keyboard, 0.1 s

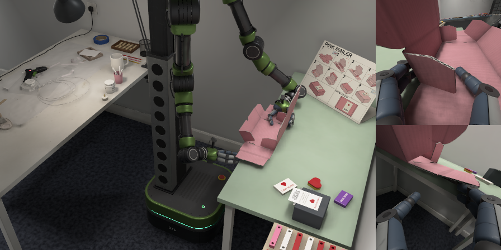R 223 1276 1436, 99 9 -7, -2 -43 -90, 72, tips 0 -45 145, 12 44 147, -12 44 147. L 466 1232 1641, -23 22 -95, -95 18 27, 71, tips 0 43 146, 12 -46 146, -12 -45 147. Base. Camera 2052, 0 60 80, 100 0 0

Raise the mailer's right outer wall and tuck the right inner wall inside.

R> d5 r12 w3 k2 q3 l1 L> z13 thumb 0 1 0
